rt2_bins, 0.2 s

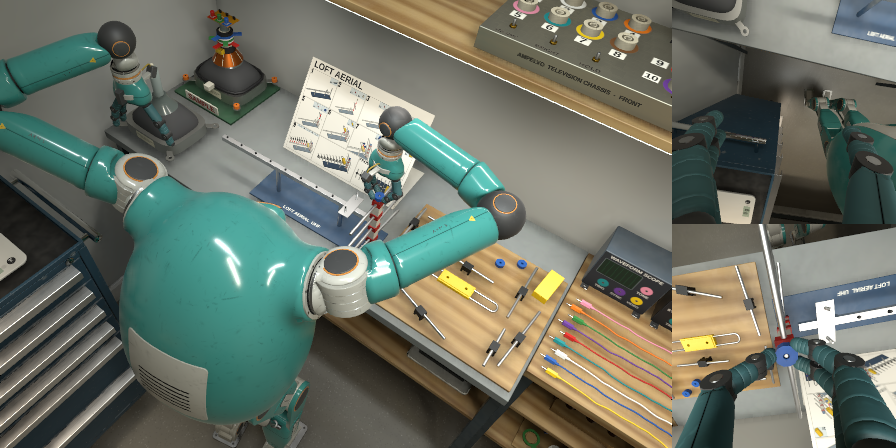R 410 -166 216, -1 1 -100, 26 97 1, 14, tips 0 -16 145, 12 15 146, -12 17 146. L 215 377 334, 0 0 -100, 0 -100 0, 126, tips 0 75 145, 12 -74 147, -12 -74 147. Base. Camera -432 -409 1186, 57 24 -78, 46 -89 6

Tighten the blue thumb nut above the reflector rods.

0 127 128 128 129 127 44 255 128 127 129 128 129 129 128 129 129 128 128 128 128 128 128 0 128 128 128 128 128 128 128 128 128 128 128 128
